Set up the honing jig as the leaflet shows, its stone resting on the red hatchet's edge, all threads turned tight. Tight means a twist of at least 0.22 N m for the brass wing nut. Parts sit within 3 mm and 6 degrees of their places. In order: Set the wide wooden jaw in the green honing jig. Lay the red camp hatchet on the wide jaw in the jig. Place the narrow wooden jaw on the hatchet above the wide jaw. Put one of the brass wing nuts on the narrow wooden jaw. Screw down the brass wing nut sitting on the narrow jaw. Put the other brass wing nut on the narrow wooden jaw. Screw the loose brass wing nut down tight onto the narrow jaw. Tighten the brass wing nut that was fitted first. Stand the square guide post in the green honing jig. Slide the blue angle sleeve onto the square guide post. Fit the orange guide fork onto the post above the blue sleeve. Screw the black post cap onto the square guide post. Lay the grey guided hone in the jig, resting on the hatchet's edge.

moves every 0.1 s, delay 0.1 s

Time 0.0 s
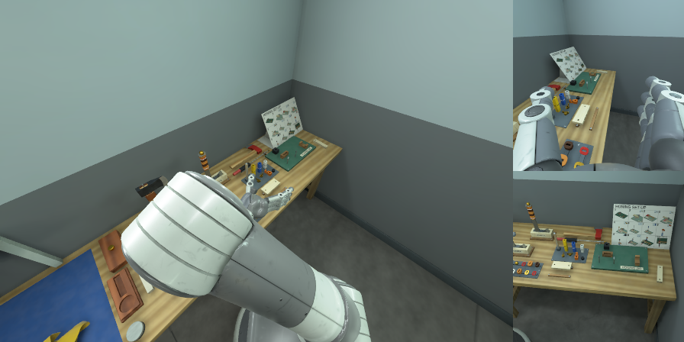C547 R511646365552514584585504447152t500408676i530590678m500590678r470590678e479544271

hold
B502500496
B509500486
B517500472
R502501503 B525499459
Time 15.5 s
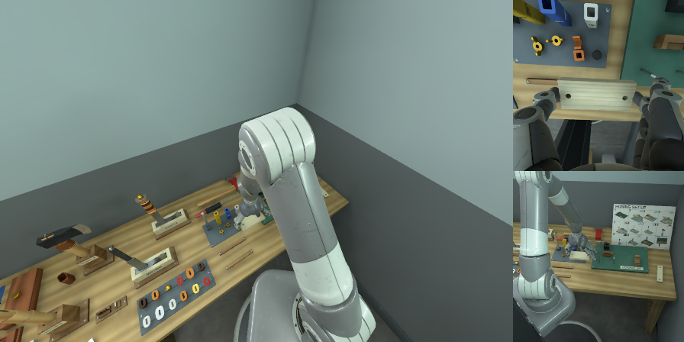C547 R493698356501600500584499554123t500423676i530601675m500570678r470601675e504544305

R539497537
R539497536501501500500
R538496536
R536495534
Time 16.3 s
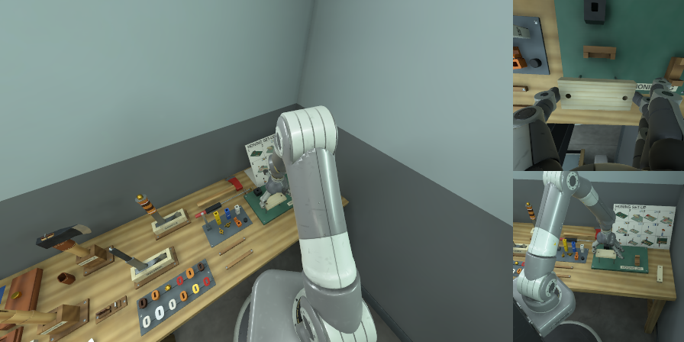C547 R522697383501600501584499554123t500423676i530601674m500570678r470601674e520550321

hold
hold
R500500499
hold
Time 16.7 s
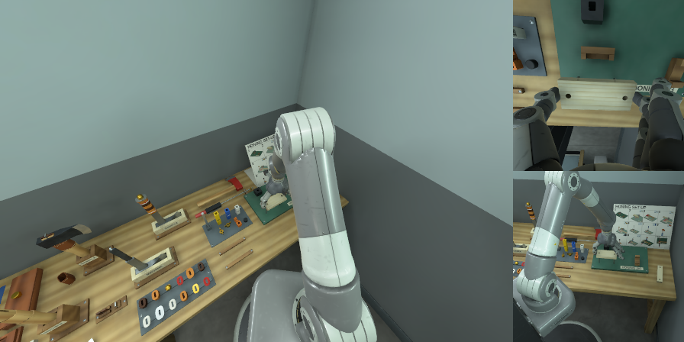C547 R522698383501600501584499554123t500423676i530601674m500570678r470601674e520551322

hold
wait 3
R500501500
R500503500
R499505500
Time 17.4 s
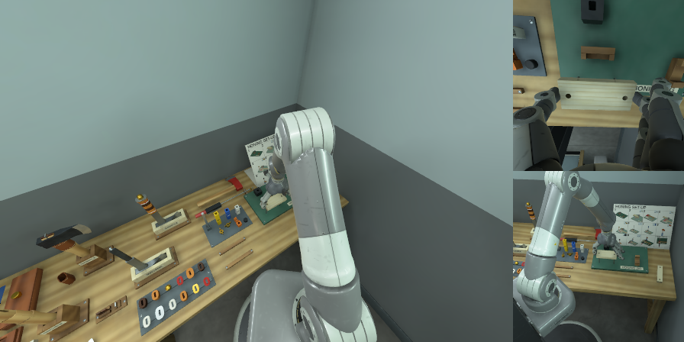C547 R522699383501600501584499554123t500423676i530601674m500570678r470601674e520551322

R499505500
R499505500
R500505500
R500505500
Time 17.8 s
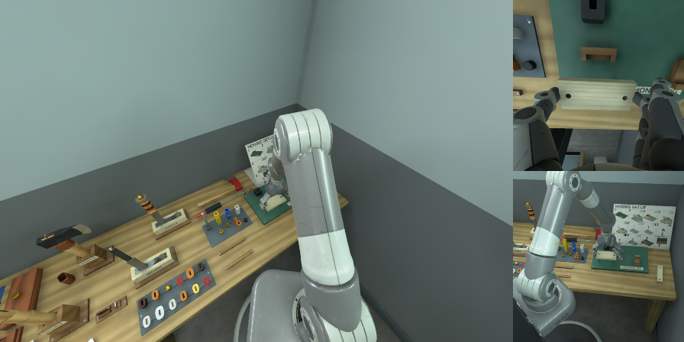C547 R522701383501600501584499554123t500423676i530601674m500570678r470601674e520553324

R500505500
hold
hold
hold
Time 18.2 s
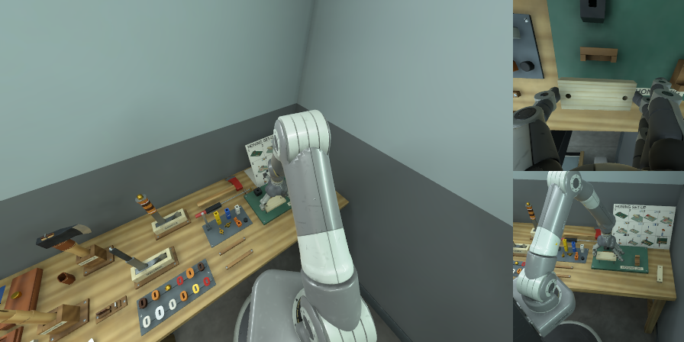C547 R522703383501600501584499554123t500423676i530601674m500570678r470601674e520554325

R500507500
R500516500
R500523500
R500526500
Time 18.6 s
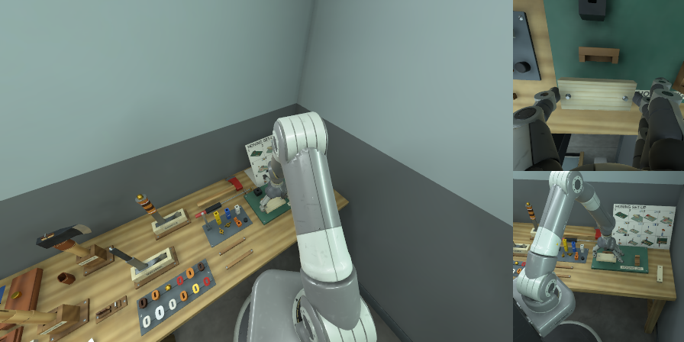C547 R522708383501600501584499554123t500423676i530601674m500570678r470601674e519556327

R500523500
R500519500
R500513500
R500508499
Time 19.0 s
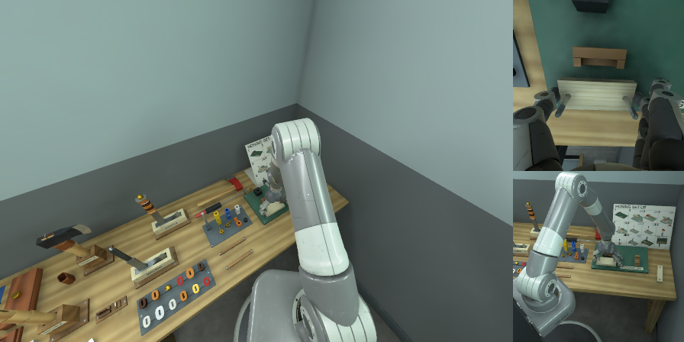C547 R522718383501600501584499554124t500423676i530601674m500570678r470601674e519563332

R500503500
hold
R500502500
hold
R500500500500500500500
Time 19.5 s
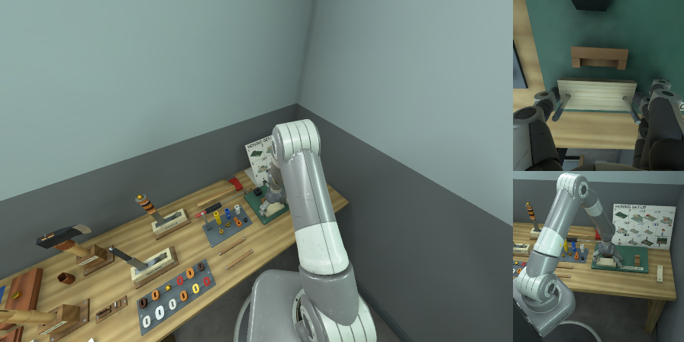C547 R522719383500600501584499554124t500423676i530601674m500570678r470601674e520564334

hold
hold
hold
R500501500t500518503i500506497m500474501r500506497
R500502500500500499500t500507501i500503499m500489501r500503499
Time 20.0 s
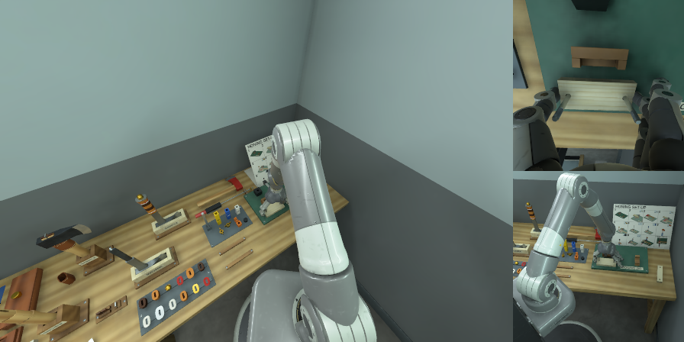C547 R522718383500600501584499554124t500423676i530601674m500570678r470601674e520564333

Rt500499500i500499500m500501500r500499500
Rt500498500i500497502m500502500r500497502
Rt500497500m500503500
Rt500496501m500503501
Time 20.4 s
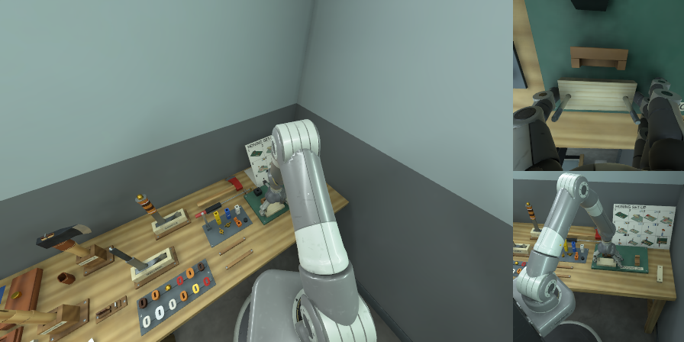C547 R522719383501600500584499554128t500421675i530599676m500572678r470599676e520564334

Rt500494501i500510494m500509500r500510494
Rt500492500i500512492m500507500r500512492
R499499499t500493500i500518487m500506500r500518487
R499491499t500495500i500512491m500502500r500512491
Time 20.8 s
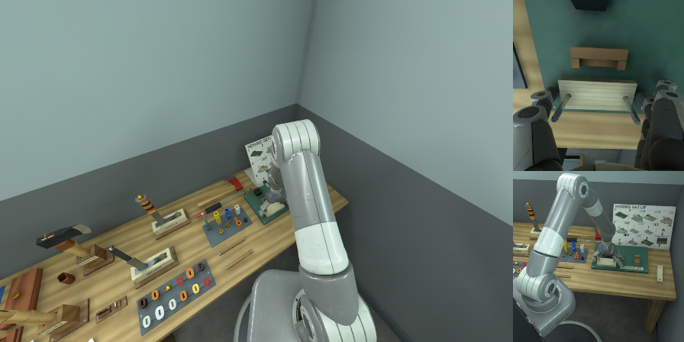C547 R522719383501600500584499554143t500414676i530607671m500580678r470607671e520564334

R499481500501499499500t500506500i500516487m500493500r500516487
R498473500501496499500t500511500m500489500
R495471501500489500500m500489500
R490472504499479500500t500507500m500489500
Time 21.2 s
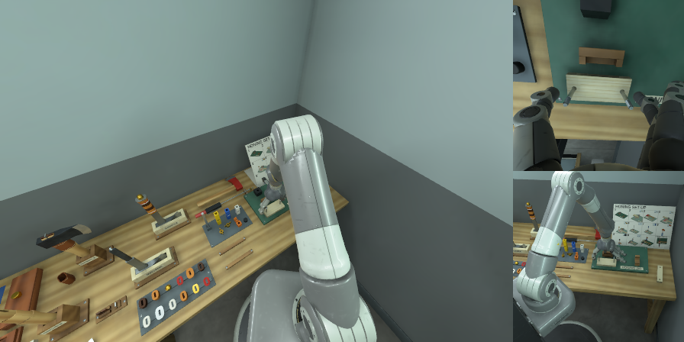C547 R521710383502600502581498558131t500419676i530620661m500573678r470620661e519559329

R487476506499471500500t500506500m500489500
R485478507500469500500t500507500m500489500
R484480509500469500500t500508500m500489500
R482484510500469500500t500509500m500489500
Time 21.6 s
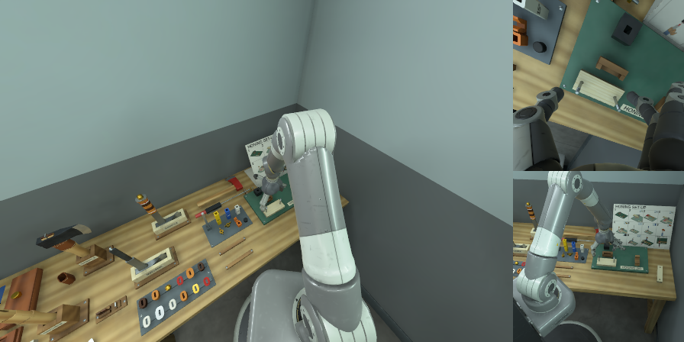C547 R515699386501600502549498587111t500426676i530622660m500561678r470622660e521553324

R481489513500469500500t500509500m500489500
R479493516500469500500t500510500m500488500
R478496518500469500500t500510500m500489500
R477499519500469500500t500510500m500495500
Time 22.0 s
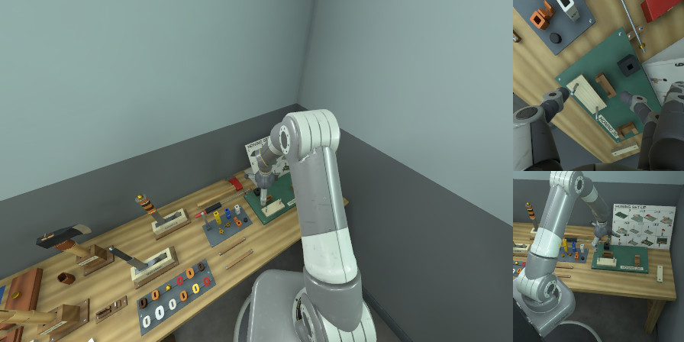C547 R507694391500600502509498600091t500435676i530622660m500549678r470622660e523553325

R476500519500469500500t500510500m500496500
R476500519500469500500t500510500
R477500519500469501500t500509500
R477501520500469501500t500511500
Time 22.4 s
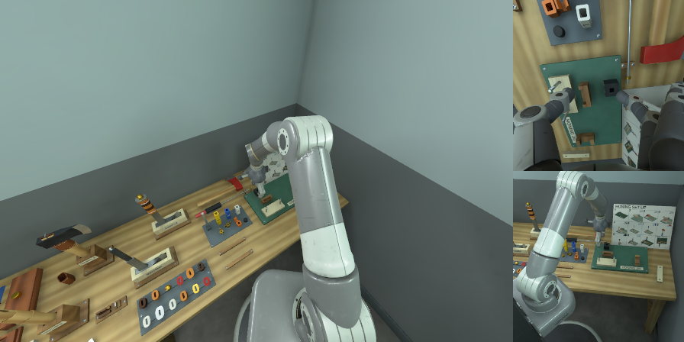C547 R495694401499600502456498590072t500447677i530622660m500543678r470622660e523559330

R477502521501469500500t500502499i500502498m500494499r500502498
R475504522501469500500t500501499i500503497m500500499r500503497
R473507523500469501500t500503499m500497499
R472511526500469501500t500504500i500505496m500502500r500505496
